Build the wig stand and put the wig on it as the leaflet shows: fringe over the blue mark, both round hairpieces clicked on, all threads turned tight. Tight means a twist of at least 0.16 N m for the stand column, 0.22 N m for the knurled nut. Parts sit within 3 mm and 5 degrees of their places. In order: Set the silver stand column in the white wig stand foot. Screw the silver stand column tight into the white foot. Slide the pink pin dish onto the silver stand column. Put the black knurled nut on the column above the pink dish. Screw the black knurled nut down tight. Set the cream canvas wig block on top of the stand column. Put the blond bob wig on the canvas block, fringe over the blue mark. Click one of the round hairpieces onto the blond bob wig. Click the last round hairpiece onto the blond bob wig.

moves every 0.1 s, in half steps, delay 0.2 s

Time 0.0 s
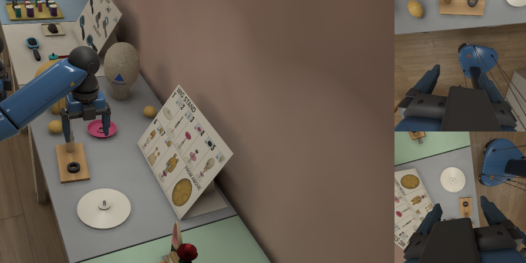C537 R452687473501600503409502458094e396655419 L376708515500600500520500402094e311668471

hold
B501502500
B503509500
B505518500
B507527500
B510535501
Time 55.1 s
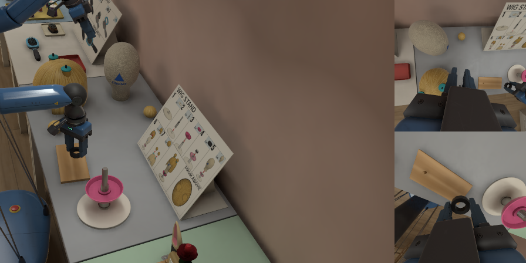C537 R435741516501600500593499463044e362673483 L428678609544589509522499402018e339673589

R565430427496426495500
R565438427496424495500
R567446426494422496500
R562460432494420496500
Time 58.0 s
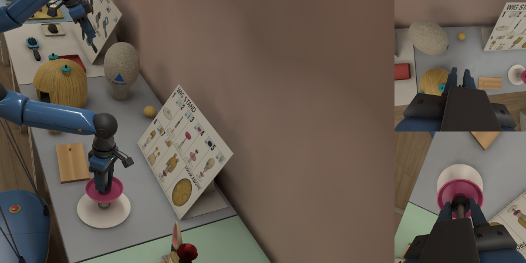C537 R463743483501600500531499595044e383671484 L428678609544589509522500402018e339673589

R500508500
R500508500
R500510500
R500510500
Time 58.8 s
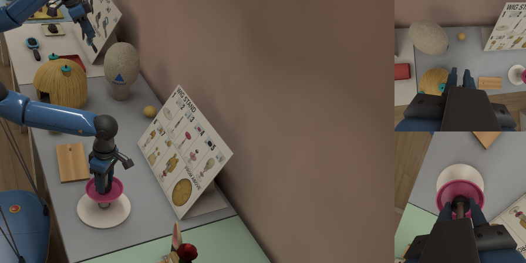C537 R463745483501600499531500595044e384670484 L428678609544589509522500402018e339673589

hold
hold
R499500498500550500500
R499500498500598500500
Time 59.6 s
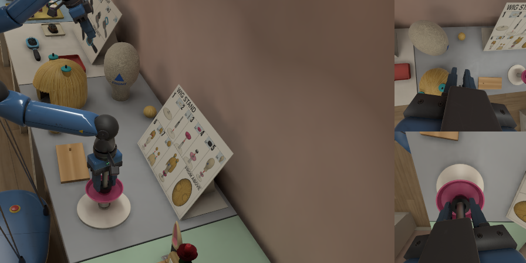C537 R463745483500600499585500553044e384670484 L428678609544589509522499402018e339673589

R497500499500616500500
R497500497500618500500
R497500497500618500500
R495500497500616500500
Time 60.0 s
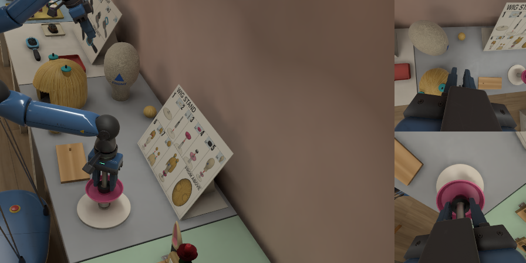C537 R463745483500600499594500467044e385670484 L428678609544589509522500402018e339673589

R496500499500616500500
R496500499500618500500
R496500499500616500500
R496500499500616500500
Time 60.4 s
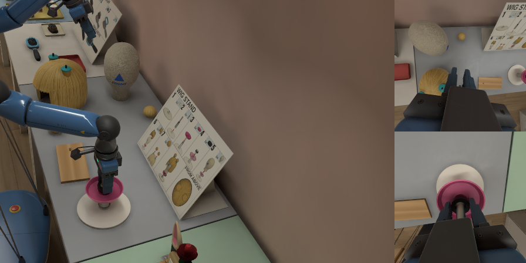C537 R464745483499600500534500406044e385670484 L429678609544589509522500402018e339673589

R496500499500618500500
R494498500500618500500
R494498502500616500500
R496498501500616500500
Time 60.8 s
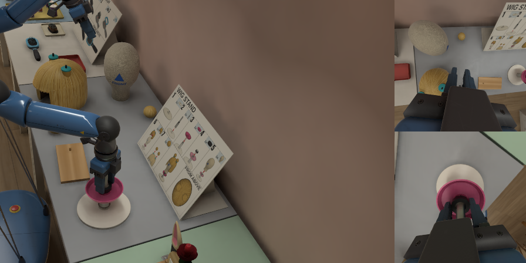C537 R464745483500600500458500409044e385670484 L428678609544589509522500402018e339673589

R496498501502616499500
R496498501502616499500
R497498503500616500500
R497498503500616500500
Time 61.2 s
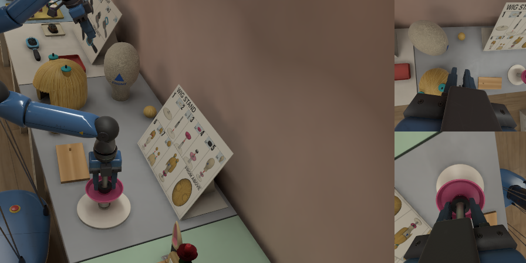C537 R463745482500600501401500486044e385670484 L428678609544589509522500402018e339673589

R499498503502618499500
R499498503500618500500
R499498503500616500500
R500498500500608500512
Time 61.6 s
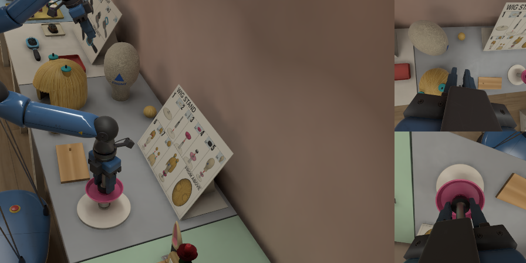C537 R463745483501600500427500569044e384670484 L428678609544589510522500402018e339673589

R500498500500568500500
hold
R500500500500504500500
hold
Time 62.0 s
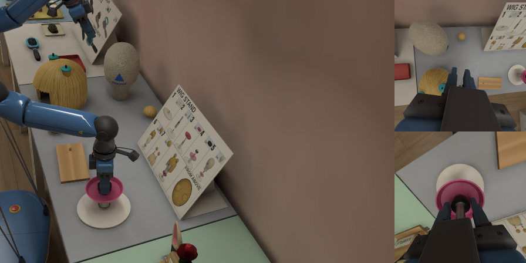C537 R463745483501600500482500598055e384670484 L428678609544589509522500402018e339673589

hold
hold
R498498501500454500500
R498498501500408500500
R500500500500394500500
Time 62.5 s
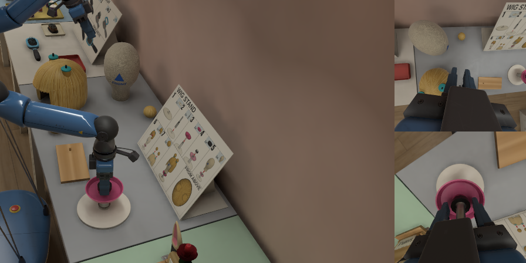C537 R463745483501600500482500598056e384670484 L428678609544589509522500402018e339673589

R500500500500394500500
R500500500500392500500
R500500500500392500500
R500498500500394500500
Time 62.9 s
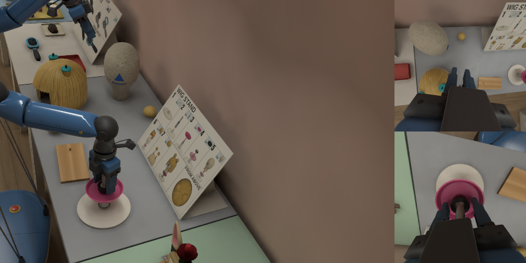C537 R463745483501600500420500560056e384670484 L428678609544589509522500402018e339673589

R500498500500394500500
R498500501500392500500
R498500501500392500500
R500500500500394500500
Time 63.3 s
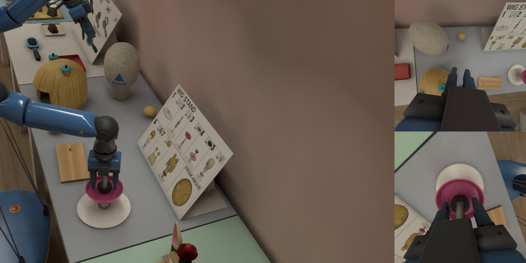C537 R463745483500600501401500483056e385670484 L428678609544589509522500402018e339673589

R500500500500394500500
R500500500500392500500
R500498500500392500500
R500498500500394500500
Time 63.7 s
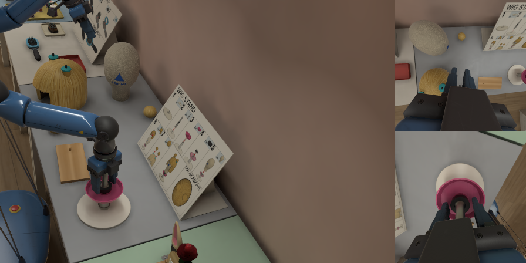C537 R463745483500600501437500422056e385670484 L428678609544589509522500402018e339673589

R500500500500394500500
R499500498500392500500
R499498498500392500500
R500498500498394501500
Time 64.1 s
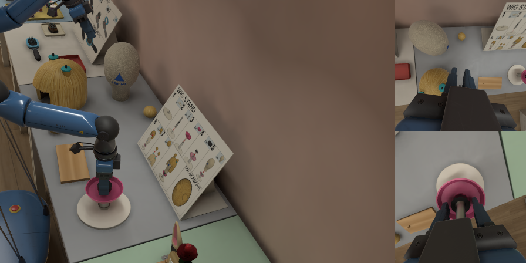C537 R463745483499600500524500403056e385670484 L428678609544589509522500402018e339673589

R500500500498394501500
R500500500500394500500
R500500500500402500460
R500500500500438500460
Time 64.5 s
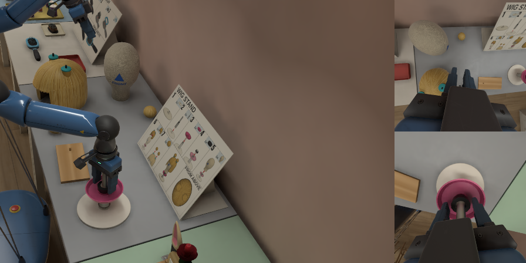C537 R463745483499600499587500451056e385670484 L428678609544589509522500402018e339673589

R500500500500478500460
R500498500500498500460
R497500499500500500490
R497500499500500500490
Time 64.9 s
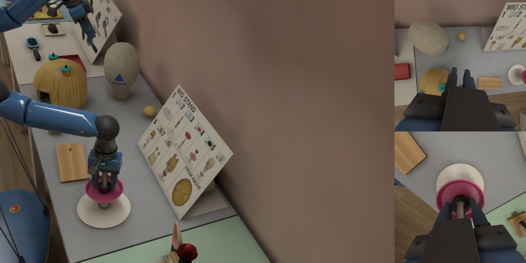C537 R463745483500600499600500497045e385670484 L428678609544589509522500402018e339673589

R497500499500508500490
R498500501500546500500
R498500501500586500500
R498500501500604500500
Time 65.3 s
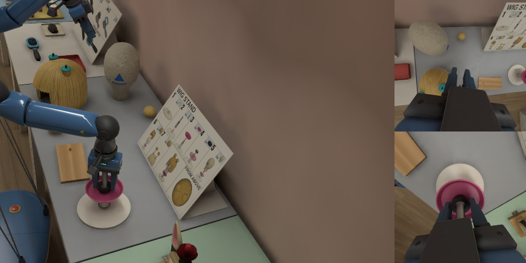C537 R463745483500600499600500490045e385670484 L428678609544589509522500402018e339673589

R497500499500608500500
R498500501500608500500
R498500501500608500500
R498500501500606500500
